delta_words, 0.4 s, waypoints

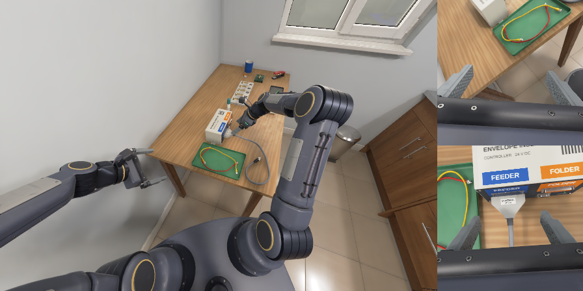R 100 567 593, -51 84 19, 36 0 93, 90. L -236 475 291, 47 66 59, 50 35 -79, 110. Camera 692, 0 78 63, 100 0 0

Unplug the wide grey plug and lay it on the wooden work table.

R left 4 down 6 away 2 tipnear 1 ccw 1 tipright 2 L tipaway 0
